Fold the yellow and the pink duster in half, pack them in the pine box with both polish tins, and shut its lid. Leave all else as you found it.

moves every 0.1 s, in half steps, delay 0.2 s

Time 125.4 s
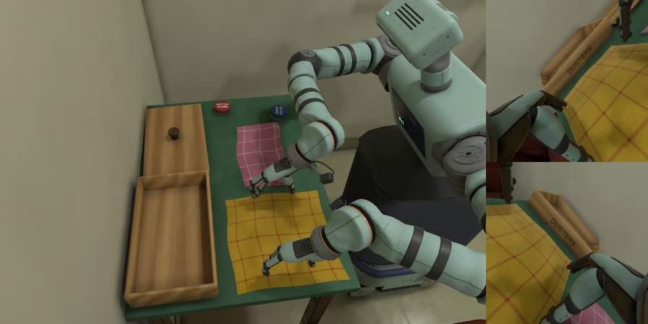C548 R520669376499600500401499490080t513490603i517588605m503590605e544627454 L525669328498600500599502510081t512511603i518411604m503411605e617622297

hold
R502496503 L502494503
R502496506 L501494504
L501496504
hold
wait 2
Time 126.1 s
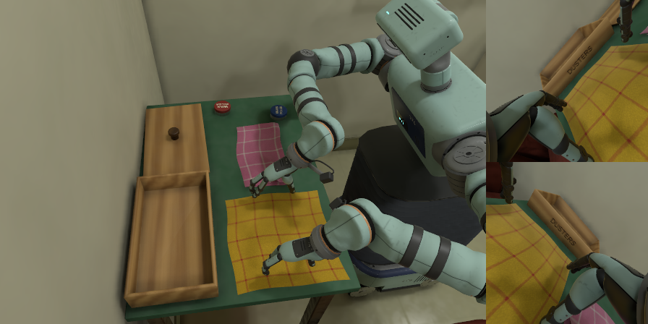C548 R520669377499600500401499490080t513490603i517588605m503590605e544627455 L525669328498600500599502510081t512511603i518411604m503411605e616622297

R503506500500498500500 L504506502500498500500
R504518502 L504516502
R502528503500498500500 L504526502500498500500
R501534502 L505534504
R501528502 L504528502
R502516503 L504516502
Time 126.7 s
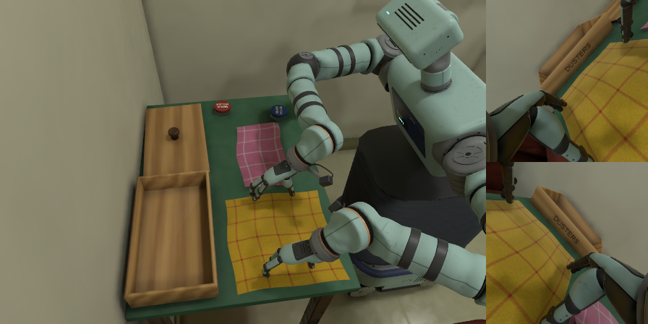C548 R520673377499600500401499488080t513490603i517588605m503590605e544629455 L525673328499600500599501512081t512511603i518411604m503411605e616623297

R502506503 L502506503
hold
hold
Rt500506501i500497500m500497500 Lt501492502i500503501m501503501
Rt500508501i500495500m500494500 L501500502t501490501i500505501m501506500
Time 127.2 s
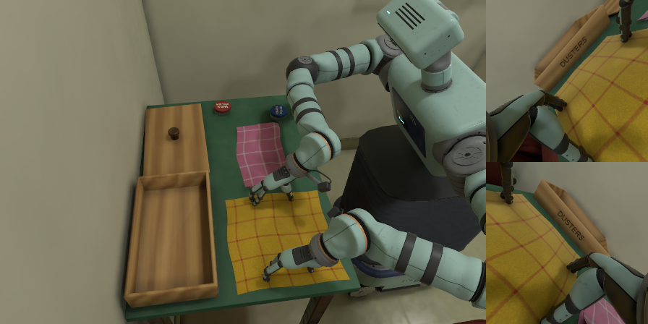C548 R520677377499600500401499488080t513490603i517588605m504590605e543632455 L526677328498600500599502512081t512511603i518411604m503410605e616624297

R501502502t500508501i500496500 L501502502
R501504502t500508501i500498500m500494501 Lt500491501i500505500
Rt500507501i500499500m500494501 Lt500492501i500505500m500506501
Rt500507501 Lt500497501i500506500m500507501
R501502502t500502500i500504499 L500504500i500506500
Li500506500
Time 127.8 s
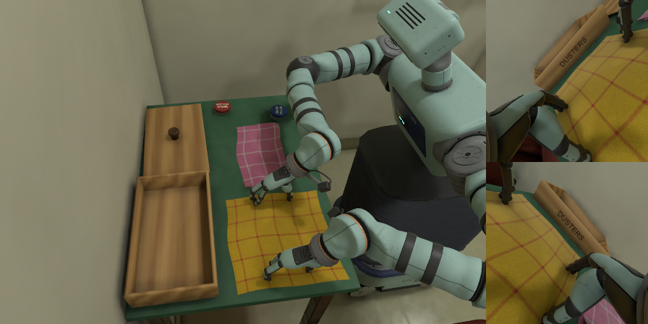C548 R520677377498600500401498488077t513495604i517583606m504586605e543632455 L526677328499600500599501512075t512504604i518420605m503413605e616624297

Lt500497500i500506500
Rt500508501i500499500m500498500 L501502502t500498500i500506500
Rt500519501i500490502m500494500 Li500506500
Rt501530500i500483503m500489501 Li500506500
Rt502533498i500482502m500487500 L501504502i500506500
Rt502530497i500483501m500489500 Li500505500m500506500
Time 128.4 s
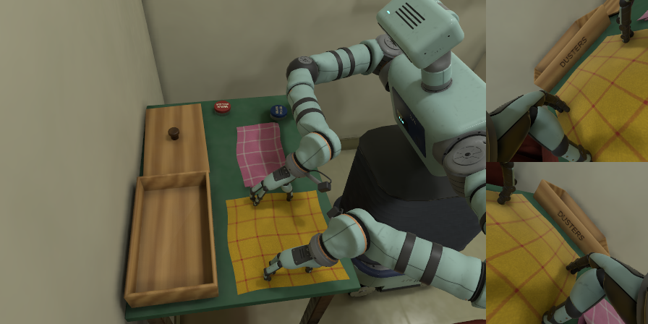C548 R520677377499600500401499488075t512497604i517584606m504586605e543632455 L526677328498600500599502512072t512505604i518427605m503414605e616624297

R498504504t502528493i500480497m500486499 Li500505500m500501500
Rt501519493i500479495m500486498
Rt501512495i499480495m500488498
Rt501510496i499481495m500488498
Lt501492501i500503500m500503500
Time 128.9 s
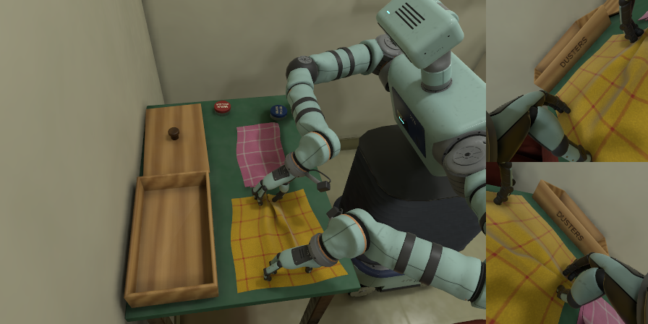C548 R520677377498600499401498488012t514538599i518562605m504563604e543632455 L526677328498600500599502512070t512506604i518430605m503415605e616624297

R504500502t501507498i500490497m500493499 L503502500t501481502i500510500m500507501
R504502502t501508497i500489497m500494499 Lt502470500i500517498m500510501
Rt501509496m500493499 Lt502467499i499519497m500511501
R503504500t501510496i499488497m500493499 L500506500t502469497i499514497m500511500
Ri499488497m500493499 L498506501t502473495i500510497m500510499
